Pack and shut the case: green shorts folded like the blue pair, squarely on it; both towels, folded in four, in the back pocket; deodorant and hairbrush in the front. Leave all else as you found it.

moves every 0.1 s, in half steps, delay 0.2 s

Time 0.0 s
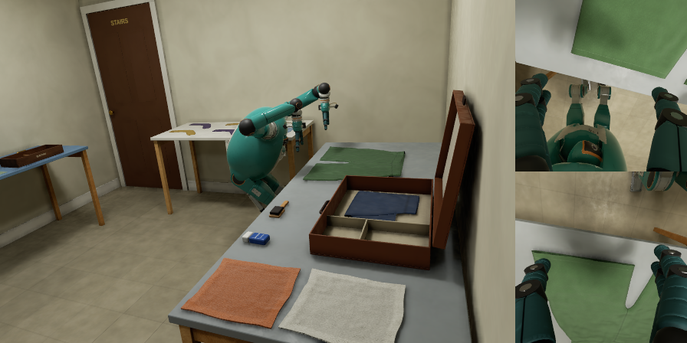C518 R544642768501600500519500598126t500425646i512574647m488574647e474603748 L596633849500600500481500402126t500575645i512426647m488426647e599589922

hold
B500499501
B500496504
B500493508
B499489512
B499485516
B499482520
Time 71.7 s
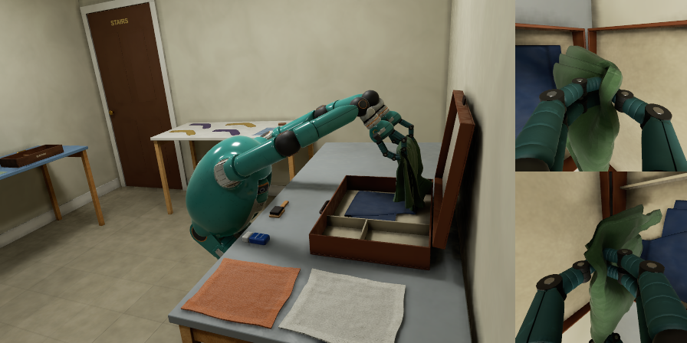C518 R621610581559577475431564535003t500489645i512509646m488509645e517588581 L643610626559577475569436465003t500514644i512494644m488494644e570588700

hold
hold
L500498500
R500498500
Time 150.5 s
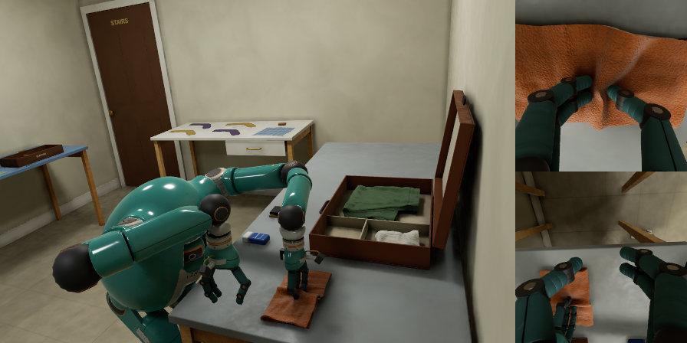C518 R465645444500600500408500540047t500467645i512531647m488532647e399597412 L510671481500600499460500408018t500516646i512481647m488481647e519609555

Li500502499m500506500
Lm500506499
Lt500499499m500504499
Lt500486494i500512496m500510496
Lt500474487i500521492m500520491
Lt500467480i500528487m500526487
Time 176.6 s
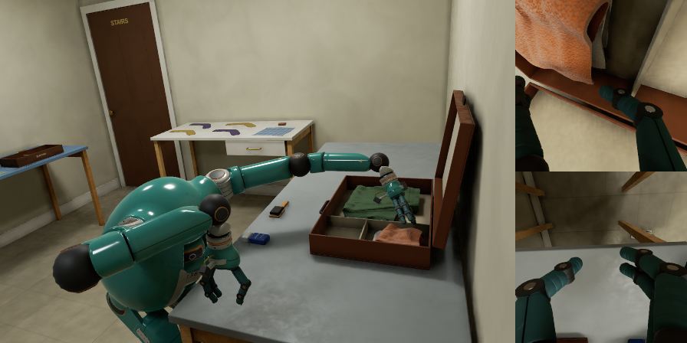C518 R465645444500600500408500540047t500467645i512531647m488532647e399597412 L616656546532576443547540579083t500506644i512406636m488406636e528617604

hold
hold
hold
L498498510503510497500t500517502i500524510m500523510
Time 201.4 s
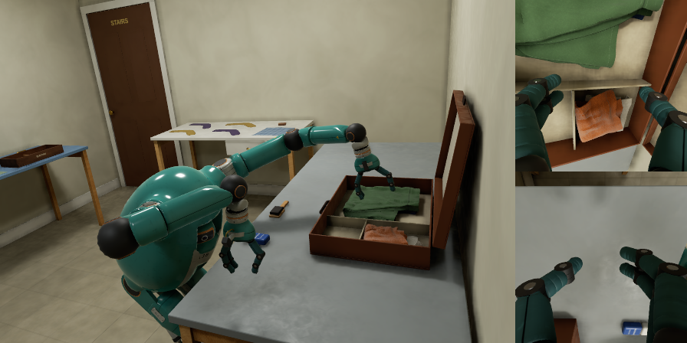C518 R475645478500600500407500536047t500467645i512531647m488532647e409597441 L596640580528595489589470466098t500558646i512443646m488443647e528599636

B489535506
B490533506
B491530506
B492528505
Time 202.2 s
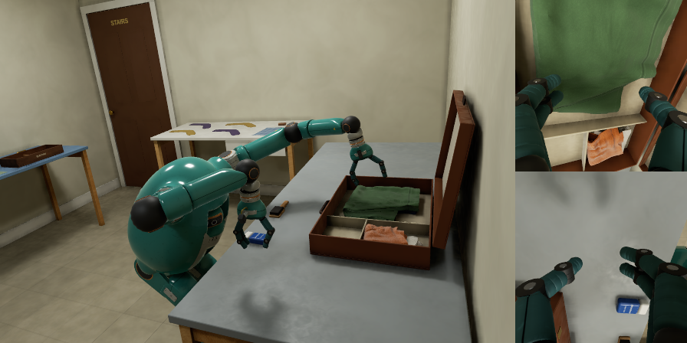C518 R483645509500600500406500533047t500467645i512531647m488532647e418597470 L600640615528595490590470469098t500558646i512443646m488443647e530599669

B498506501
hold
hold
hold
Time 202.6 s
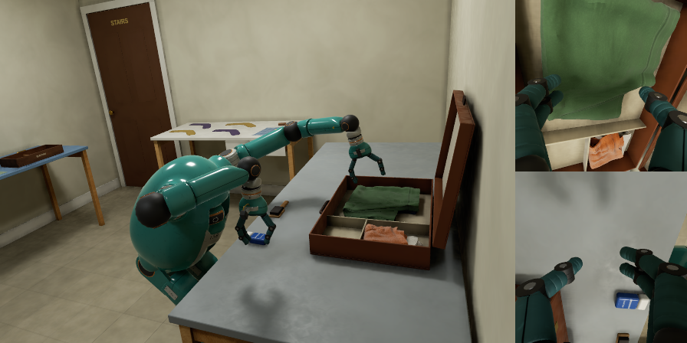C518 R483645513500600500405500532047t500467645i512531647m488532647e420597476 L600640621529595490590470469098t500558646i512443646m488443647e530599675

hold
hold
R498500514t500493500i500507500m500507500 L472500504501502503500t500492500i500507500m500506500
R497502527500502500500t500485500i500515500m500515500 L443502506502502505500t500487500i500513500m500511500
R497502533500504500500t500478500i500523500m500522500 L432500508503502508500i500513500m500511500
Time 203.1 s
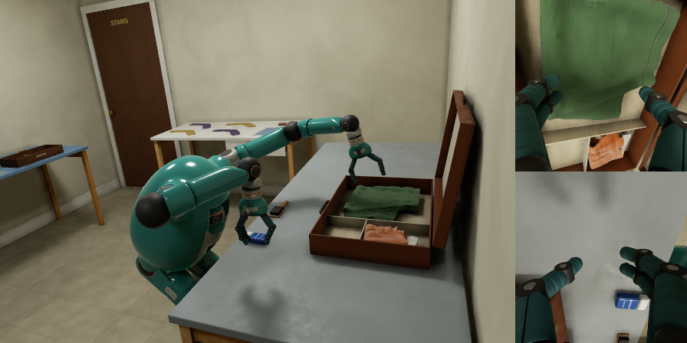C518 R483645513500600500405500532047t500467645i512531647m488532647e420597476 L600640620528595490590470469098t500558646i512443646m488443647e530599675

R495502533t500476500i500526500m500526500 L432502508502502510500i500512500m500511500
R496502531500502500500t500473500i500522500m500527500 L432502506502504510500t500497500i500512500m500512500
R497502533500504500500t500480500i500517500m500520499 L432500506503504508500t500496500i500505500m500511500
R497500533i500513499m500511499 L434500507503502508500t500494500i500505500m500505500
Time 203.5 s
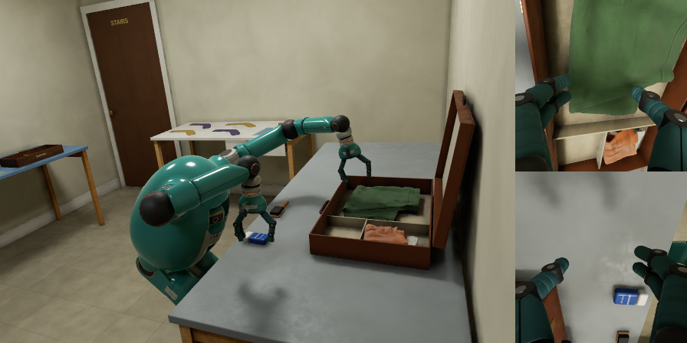C518 R483646519500600500406500534091t500446646i512554647m488554647e423596476 L587641622524597492591475467073t500546646i512457646m488455647e527598683

R497500533500502500500t500495499 L433502509502502510500t500492500i500503500m500504500
R497502533500504500500t500499500 L433502509502504510500t500496500
R498502532 L434500507503504508500t500495500e483488525
R496502531500502500500 L432500506501502507500t500493499i500506500m500506499e484490522
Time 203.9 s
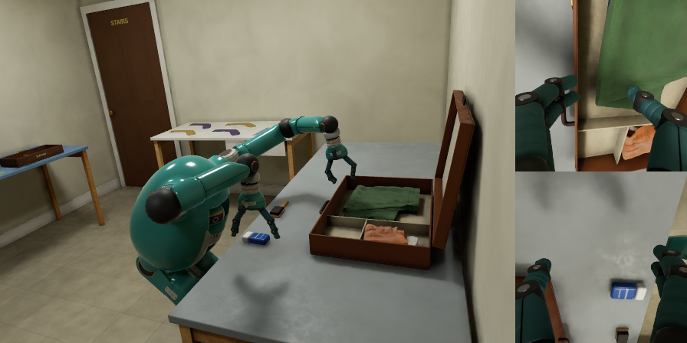C518 R482646527500600500407500536126t500425646i512574647m488574646e427595478 L572641623518598494591481464059t500540646i512464646m488464647e524597690

R495502533500502500500 L432502506502502510500t500498500i500501500m500501500
R497502533500504500500 L433502509502504510500m500499500
R498502532e519486512 L436502508503504508500
R496504531 L442506508503502508500
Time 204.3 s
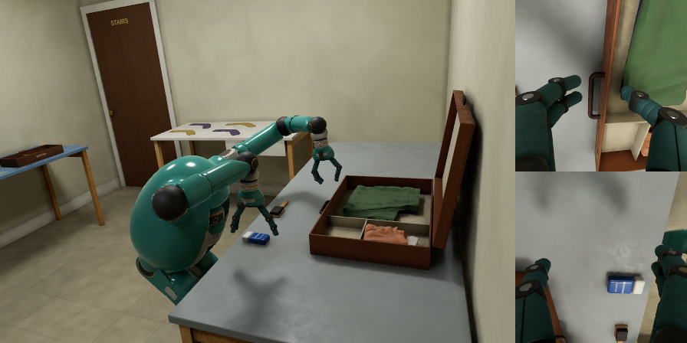C518 R481646534500600500408500538126t500425646i512574646m488574646e431594479 L557641625513599495592486462049t500534645i512468647m488468646e521596695

R495504533 L447508508
R497506533 L450510510502500505500
R498506532 L453512508502500505500
R498506532 L451512508501500507500
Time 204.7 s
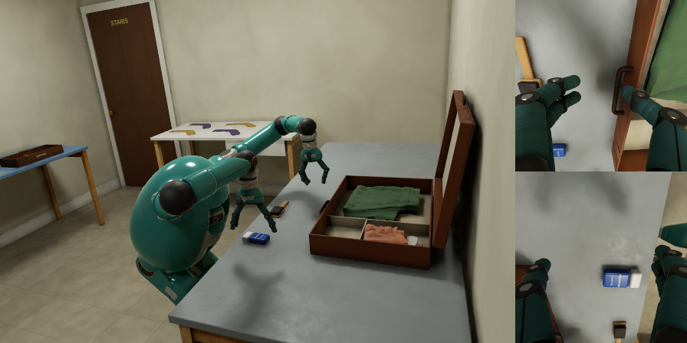C518 R481647541500600500408500539126t500425646i512574646m488574646e436592482 L544642627508600497591491460052t500535646i512466646m488466647e519596699

R498504532 L451512508501500507500
R497506533 L450510510502500505500
R497506533 L450510510502500505500
R498506532 L453510508502500505500e491496511
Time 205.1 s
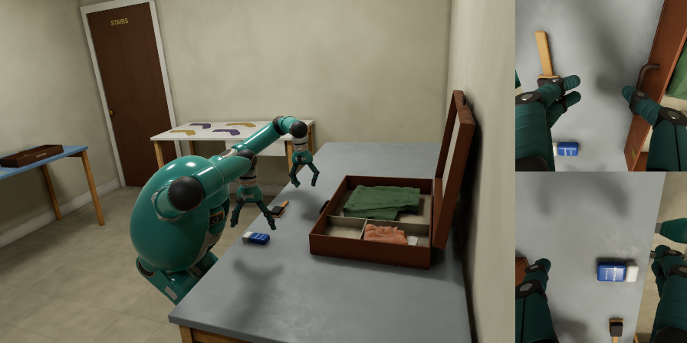C518 R480648548500600500408500539126t500425646i512574646m488574646e441590485 L534645629504600498592495460052t500535646i512466646m488466647e517597702

R498506532 L453512508502500505500e492496510
R497506533 L451512508502500505500e492496508
R497506533 L450512510502500505500
R498506532 L450510510502500505500
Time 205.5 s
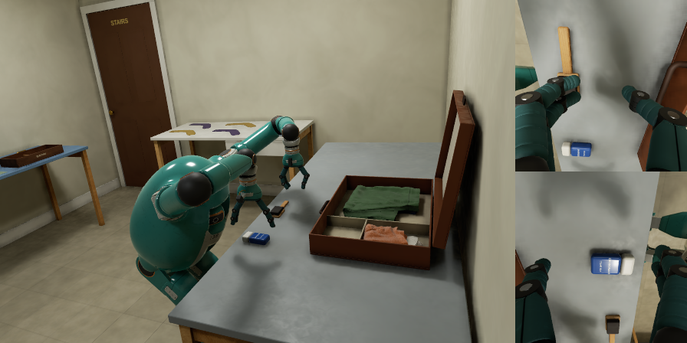C518 R480649555500600500408500539126t500425646i512574646m488574646e447589489 L523647631501600500592499460052t500535646i512466646m488466647e515596705

R498506532 L451510508502500505500
R497504533 L451512508502500505500
R496504531 L456510507502500505500
R497504518 L472506505
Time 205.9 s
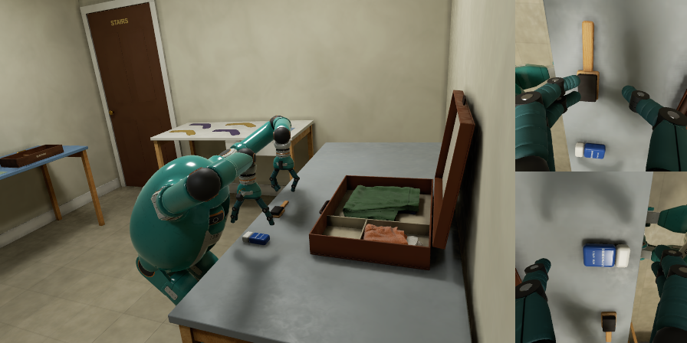C518 R479651563500600500408500539126t500425646i512574646m488574646e453588493 L512650632498600501592503460052t500535646i512466646m488466647e514596706

hold
R500500500
hold
B499500500
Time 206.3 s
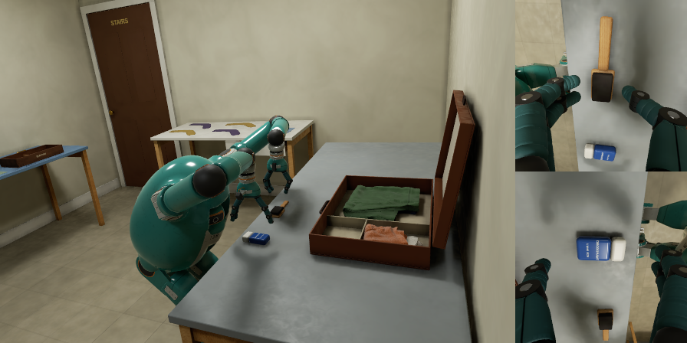C518 R478651567500600500408500539126t500425646i512574646m488574646e456587496 L506651634496600502592505460052t500535646i512466646m488466647e514596707

B491500501
B480500502
B474500502
R495498502 B479500501
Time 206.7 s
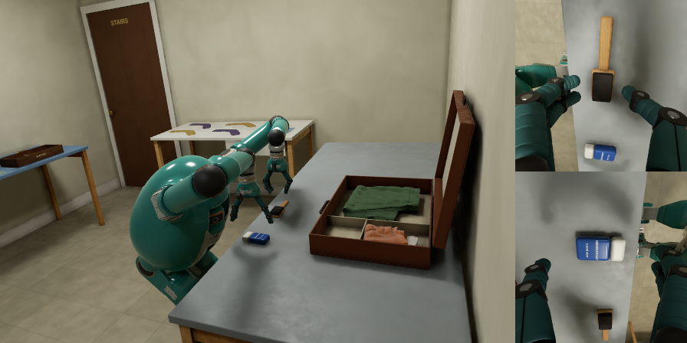C518 R478652567500600500408500539126t500425646i512574646m488574646e455587497 L505652634495600502592505460052t500535646i512466646m488466647e512596707

hold
hold
hold
hold
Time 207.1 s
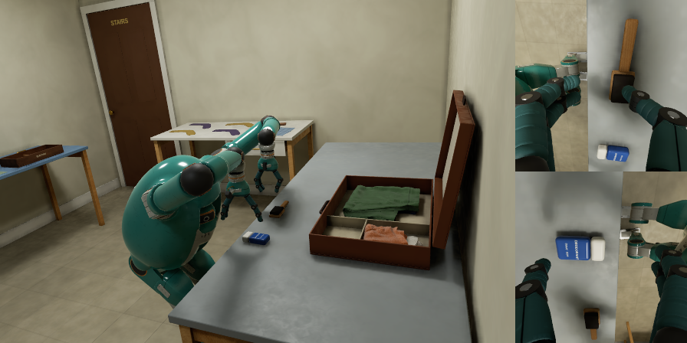C518 R469651571501600500408501539126t500425646i512574646m488574646e448587500 L496651638496600502592504461052t500535646i512466646m488466647e504596711

hold
hold
hold
hold
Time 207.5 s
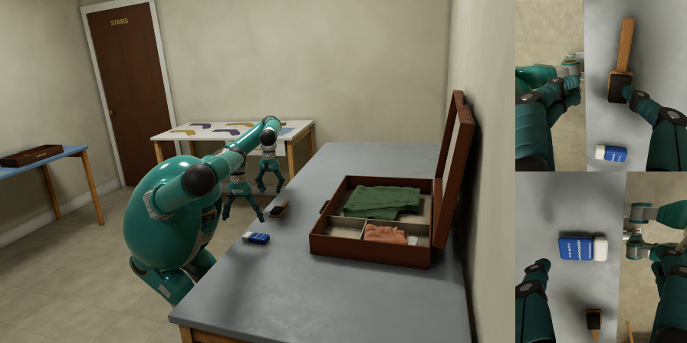C518 R470651571500600500408500539126t500425646i512574646m488574646e448587500 L497651638496600502592505461052t500535646i512466646m488466647e505596711

hold
R513512499500504500500t500503500i500496500m500496500 L513512501499500497500
R527524498500506500500t500505500i500494500m500495500 L527524503
R533528499500508500500t500502500i500499500m500499500 L533530505497500497500
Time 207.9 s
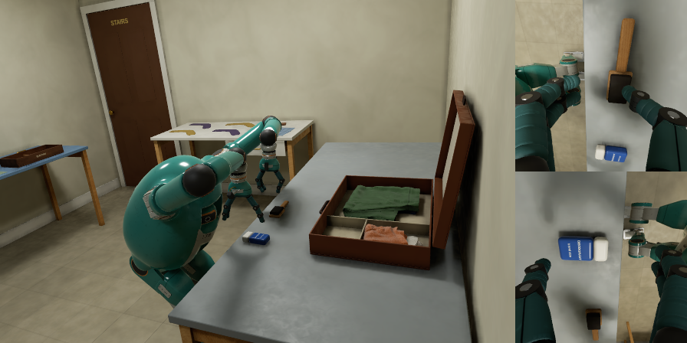C518 R470651571500600500408500539126t500425646i512574646m488574646e448587500 L498651638496600502592505461052t500535646i512466646m488466647e505596711

R532528501500508500500t500510502i500493502m500493502 L533528505498500495500
R530528500500508500500t500501500i500499500m500499500 L531528504498500495500
R529526499501508498500t500508502i500492502m500492502 L529528503
R518526499t500496499i500502499m500502499 L519528501499502497500
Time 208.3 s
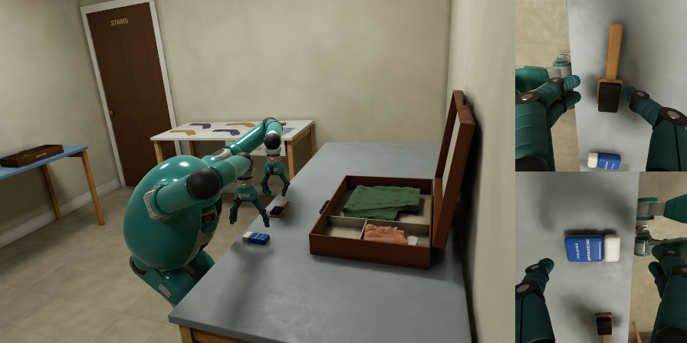C518 R477657571500600500410500544122t500431646i512570647m488569647e452591501 L504657638498600501592502461052t500535646i512466646m488466647e504599712

R506526500 L506530502
R499528502 L499530502
R500528500 L499530502
R500526500t500500499 L501530503
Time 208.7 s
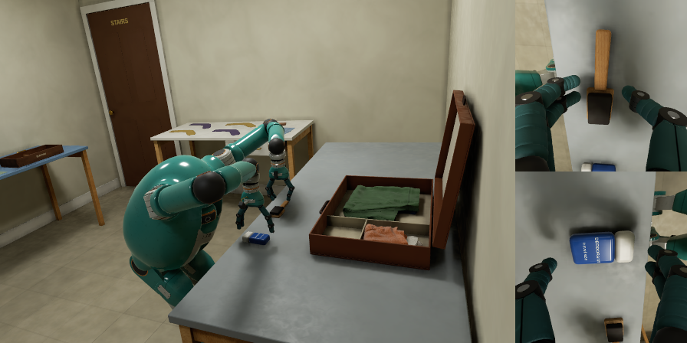C518 R481663570500600500412500547118t500432647i512567647m488567647e454594501 L508663639500600500592500460052t500535646i512466646m488466647e505601713

R499526502 L501528503
R499522502 L499522502
R500516500 L500514500
R500512500 L500512500
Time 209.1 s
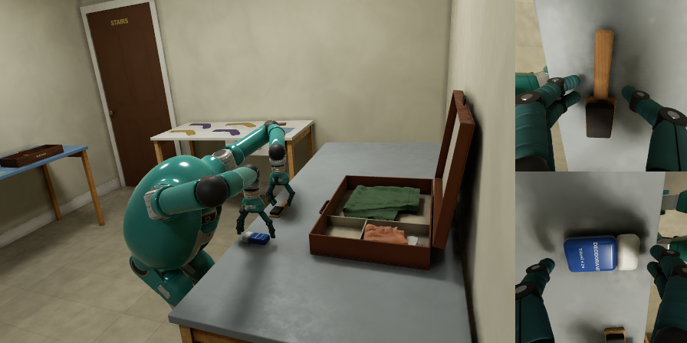C518 R481669571500600500412500547121t500430646i512569647m488568647e456598501 L508670639500600500592500460052t500535646i512466646m488466647e505603713

R500510500 L500510500
R500506500 L500506500
hold
R500500500
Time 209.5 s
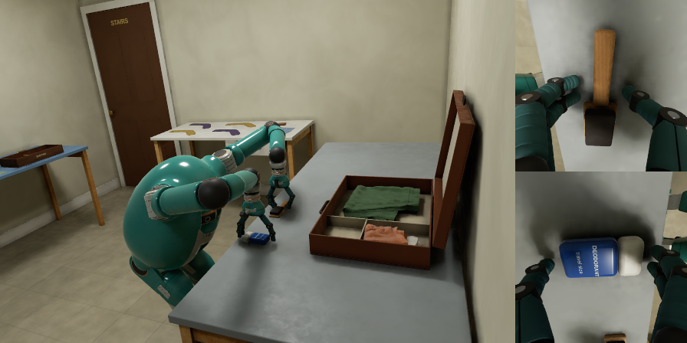C518 R481672571500600500412500547121t500430645i512569647m488568647e457599501 L508673639500600500592500460052t500535646i512466646m488466647e506604713

hold
Rt500505500i500496500m500496500 Lt500495500i500504500m500504500
Ri500495500 Li500505500m500505500
Rt500505500m500496500 Lt500494500i500505500m500505500
Ri500496500m500496500 Lt500494500i500505500m500505500
Rt500502500i500496500m500496500 Lt500494500i500505500m500505500
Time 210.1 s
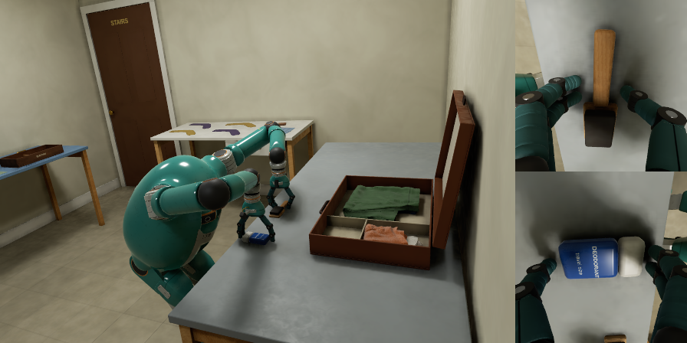C518 R481672571500600500412500547114t500434645i512565647m488565647e457599501 L508673639500600500592500460047t500532646i512469647m488468647e506604713

Rt500502500i500496500m500496500 Lt500494500i500505500m500505500
Rt500503500i500496500m500496500 Lt500494500i500505500m500505500
Rt500503500i500496500m500496500 Lt500494500i500505500m500505500
Rt500503500i500496500m500496500 Lt500494500i500505500m500505500
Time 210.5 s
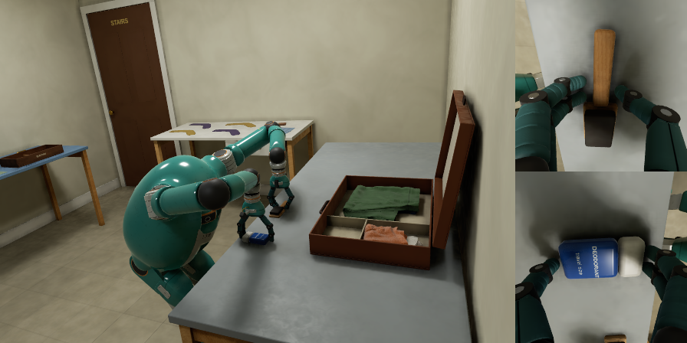C518 R481672571500600500412500547106t500438646i512560647m488561647e457599501 L508673639500600500592500460034t500525646i512474647m488474647e506604713

Rt500503500i500496500m500496500 Lt500494500i500505500m500505500
Rt500503500i500495500m500496500 Lt500494500i500505500m500505500
Rt500499500i500499500m500501500 Lt500499500i500502500m500505500
Rt500506501i500495501m500496501 Lt500495498i500503499m500503499
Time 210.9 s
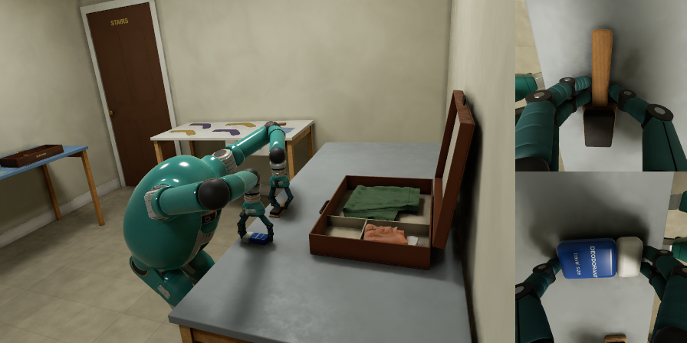C518 R481672571500600500412500547098t500441646i512556647m488556647e457599501 L508673639500600500592500460021t500518646i512480647m488480647e506604713

Rt500514501i500490501m500490501 Lt500489495i500508497m500507497
Rt500520501i500486501m500485501 Lt500482492i500512495m500511495
Lt500482492i500513495m500513495
Rt500520500i500484500m500484500
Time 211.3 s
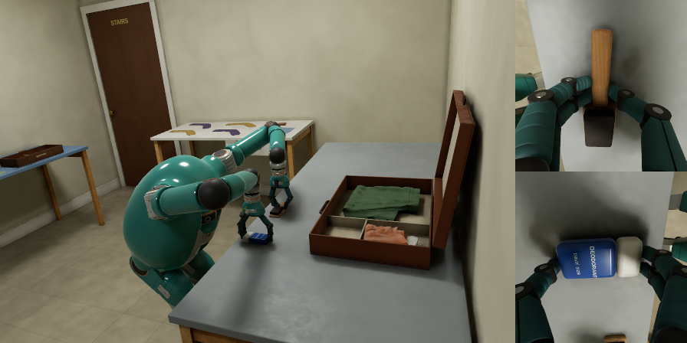C518 R481672571501600500412500547096t500442646i512555647m488555647e457599501 L508673639500600500592500460018t500517646i512481647m488482647e506604713

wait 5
R500502500
Re499494502
L500502500
hold
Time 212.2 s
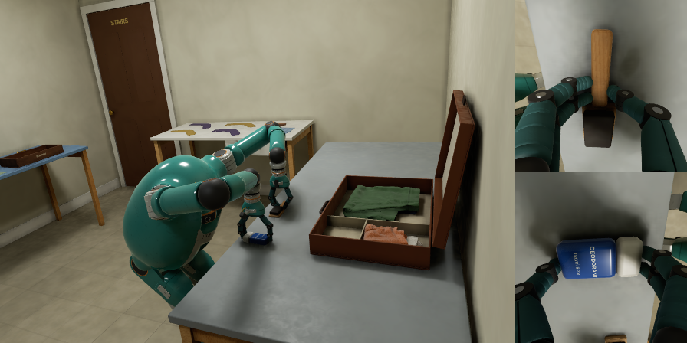C518 R481672571501600500412501547094t500443646i512554647m488554647e457599501 L508673639500600500592500460017t500516645i512482646m488482646e506604713

hold
hold
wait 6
R501488498 L501486498
R503474499 L503470499
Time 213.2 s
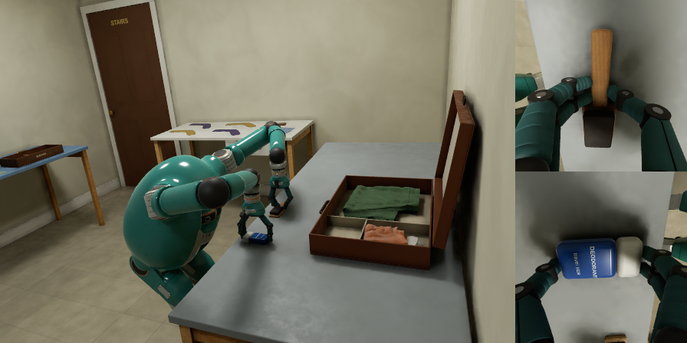C518 R481672571501600500412501547094t500443646i512554647m488554647e457599502 L508673639500600500592500460017t500516645i512482646m488482646e506604713

R503464499 L504462500
R504462500500498500500 L505460498
R512462498500488500500 L511458494
R519460495500480500500 L516458492
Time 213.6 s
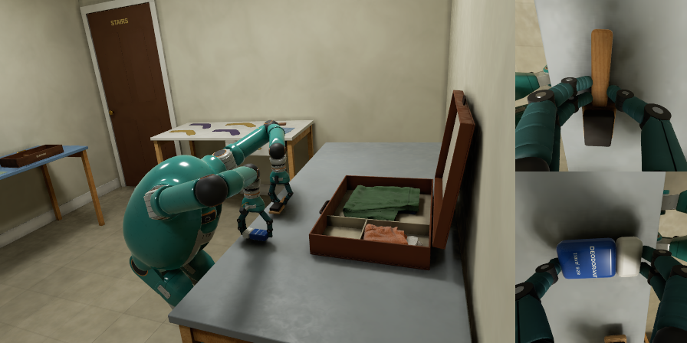C518 R481667570501600500412500547094t500443646i512554647m488554647e455596501 L509667639500600500592500460017t500516645i512482646m488482646e505602713

R522458494499476502500 L521458491e500484494
R524456495500474500500 L521458491
R522456494500472500500 L519458491
R522456494500472500500 L518458493
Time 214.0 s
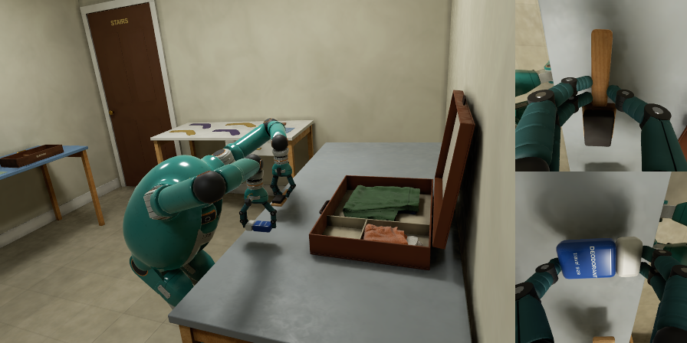C518 R485658569500600500406500533094t500443646i512554647m488554647e454594502 L512658638500600500592500460017t500516645i512482646m488482646e505600712

R524458495500474500500 L519456491
R521460496500476500500 L518460493
R512474497500486500500 L513476495
Re497490503
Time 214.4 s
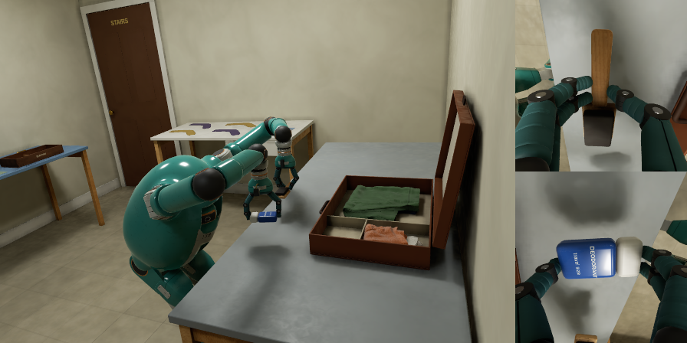C518 R490648568500600500401500513094t500443646i512554647m488554647e454592502 L516648636500600500592500460017t500516645i512482646m488482646e506598709

L500500500
hold
hold
B500502498
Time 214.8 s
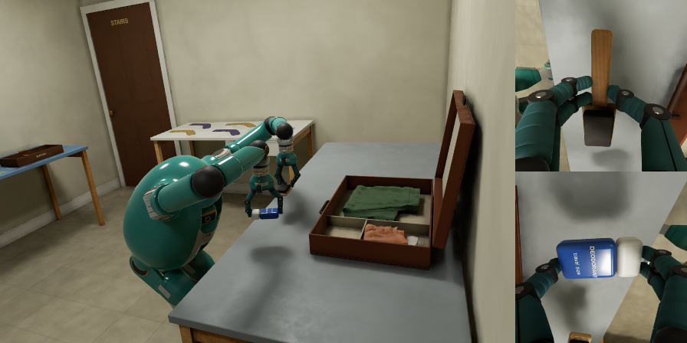C518 R491646568500600500400500509094t500443646i512554647m488554647e454590503 L517646635500600500592500460017t500516645i512482646m488482646e507597708

B501506493
B501511488
B502516484
B502520479
R502500501 B502523475
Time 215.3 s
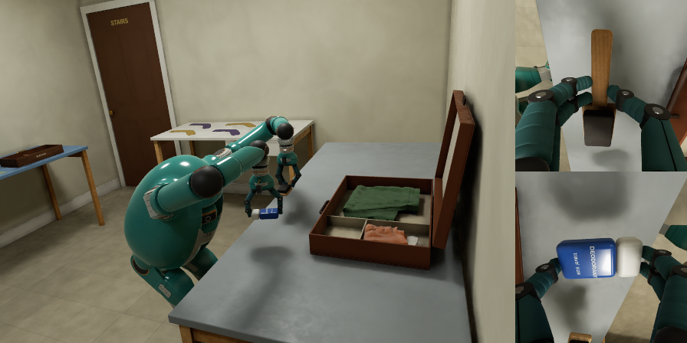C518 R491646568500600500401500511094t500443646i512554647m488554647e452590504 L519646635500600500591500458017t500516645i512482646m488482646e510597708

B503526471
B503529468
B504532466
B504535463
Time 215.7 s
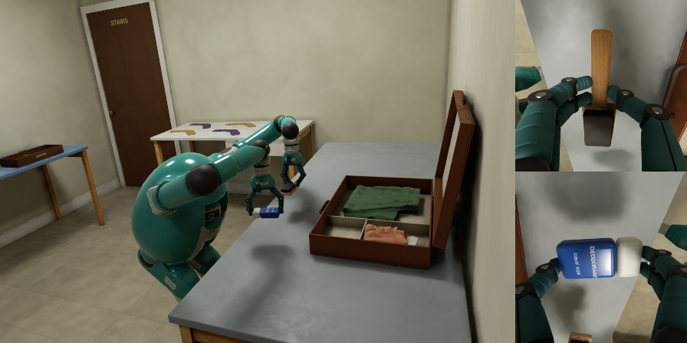C518 R492646570500600500402500518094t500443646i512554647m488554647e449590509 L525646635500600500588500452017t500516645i512482646m488482646e521597709

B504536461
B504537460
B505537460
B505537460
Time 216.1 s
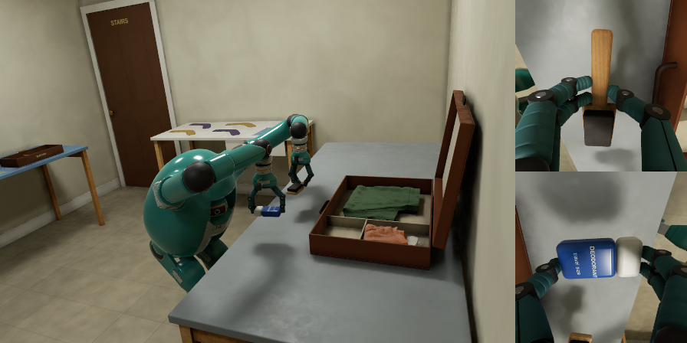C518 R494646573500600500404500529094t500443646i512554647m488554647e444590517 L533646634500600500582500442017t500516645i512482646m488482646e538597708

L500500500 B504537460
B504536461
B504535462
B504533465
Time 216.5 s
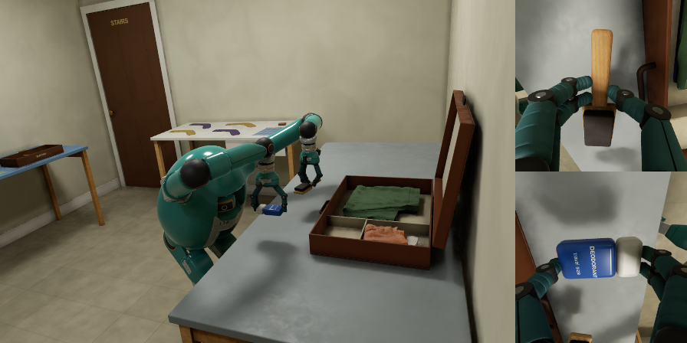C518 R496646576500600500409500541094t500443646i512554647m488554647e440590527 L543646632500600500574500433017t500516645i512482646m488482646e556597704

B504530468
B503526471
R498500499500498500500 B502523475
B502519479
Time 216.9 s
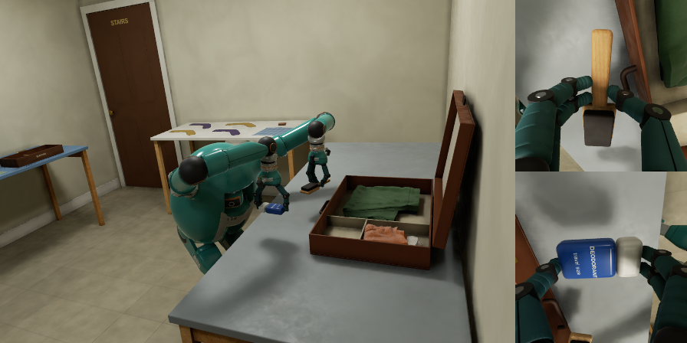C518 R499646578500600500414500550094t500443646i512554647m488554647e437590535 L551646629500600500566500425017t500516645i512482646m488482646e572597699

B502516483
B501511488
B500507493
hold
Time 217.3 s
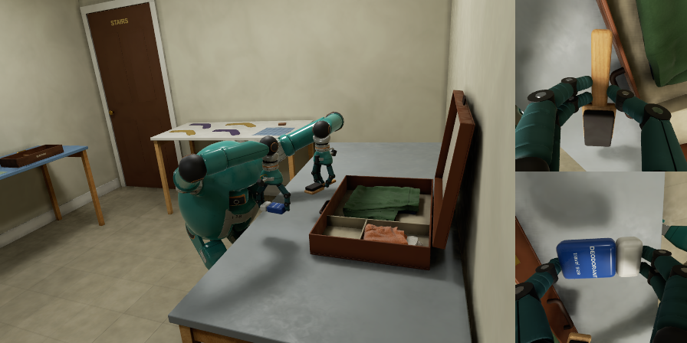C518 R500646579500600500417500555094t500443646i512554647m488554647e436590541 L556646626500600500561500421017t500516645i512482646m488482646e581597695

hold
hold
hold
hold
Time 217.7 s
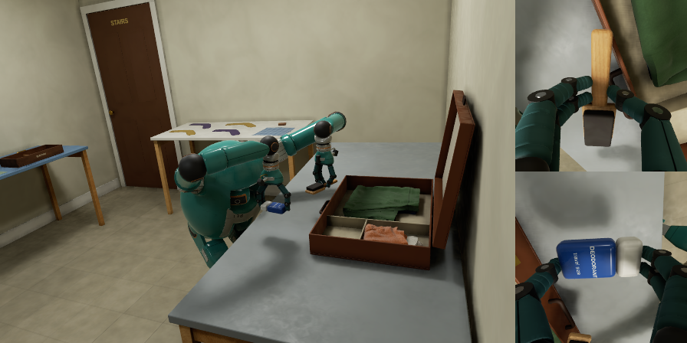C518 R500646580500600500417500556094t500443646i512554647m488554647e436590542 L556646626500600500560500420017t500516645i512482646m488482646e583597695

R514500493500486500500
R526500485500472500500
R529502482500468500500
R529500484500466500500
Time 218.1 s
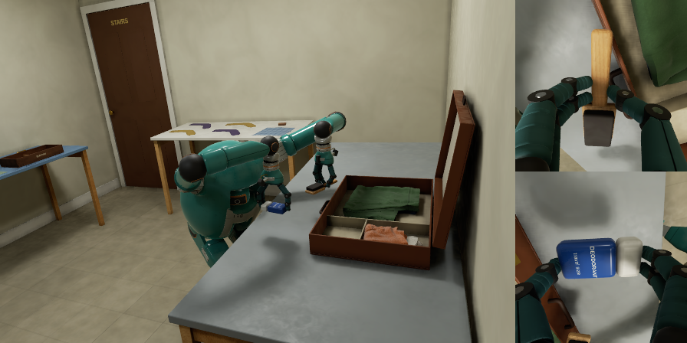C518 R501646579500600500415500553094t500443646i512554647m488554647e437591542 L556646626500600500560500420017t500516645i512482646m488482646e583597695

R530500485500466500500
R531500483500468500500
R531500483500468500500
R529500484500468500500
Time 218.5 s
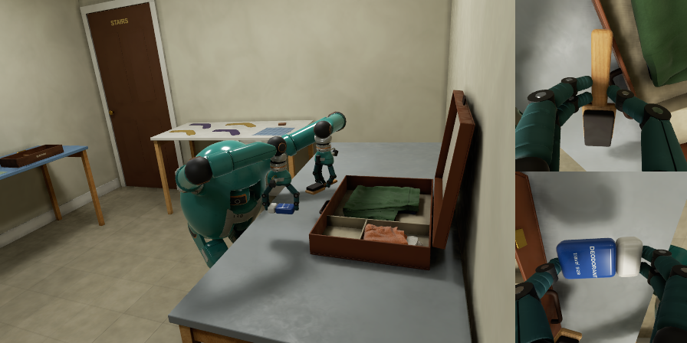C518 R508646575500600500405500530094t500443646i512554647m488554647e441594542 L556646626500600500560500420017t500516645i512482646m488482646e583597695

R529500484500466500500
R531502483501466498500
R531502483501468498500
R529500484500468500500
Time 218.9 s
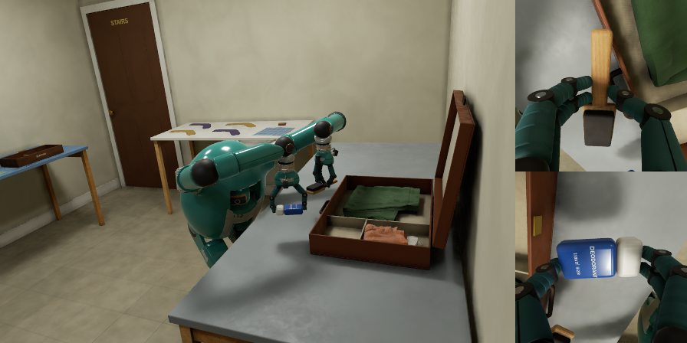C518 R514647572499600500400499506094t500443646i512554647m488554647e446596543 L556646626500600500560500420017t500516645i512482646m488482646e583597695

R529498484498468499500
R530500485498466499500
R529502482500466500500
R529502482500468500500e520502510
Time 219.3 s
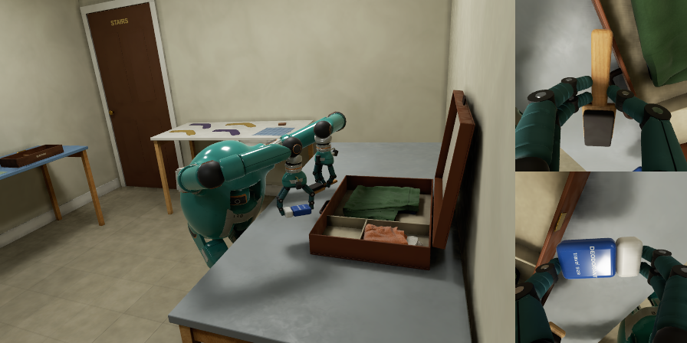C518 R521647568500600500402500481094t500443646i512554647m488554647e451599544 L556646626500600500560500420017t500516645i512482646m488482646e583597695

R529500482500468500500
R530498485500468500500
R530500485501466498500
R531500483501466498500
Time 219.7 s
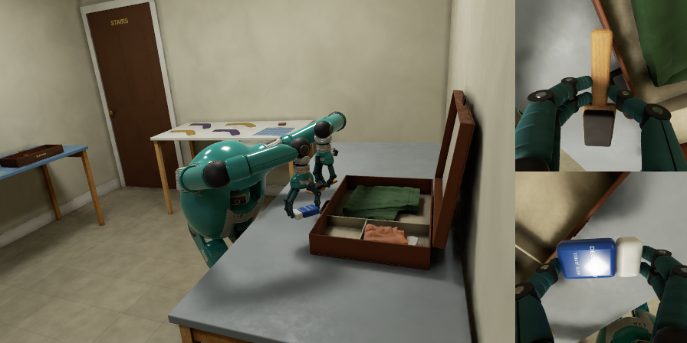C518 R527647564500600500409500457094t500443646i512554647m488554647e455600547 L556646626500600500560500420017t500516645i512482646m488482646e583597695

R529502482500468500500
R529500484498468499500
R530500485498468499500
R531500483500466500500
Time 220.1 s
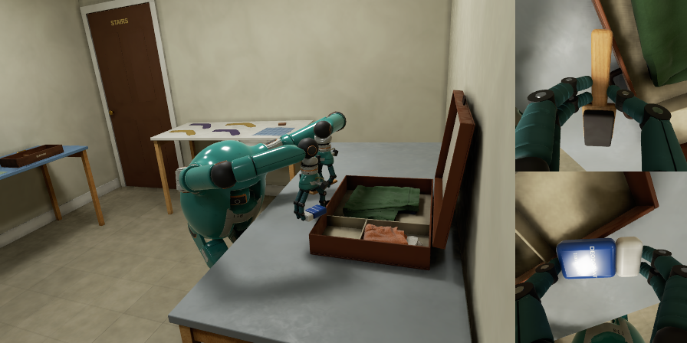C518 R533647560500600501423500436094t500443646i512554647m488554647e461601550 L556646626500600500560500420017t500516645i512482646m488482646e583597695

R529500482500466500500
R529500482500468500500
R530500485498468499500
R528500486498470499500
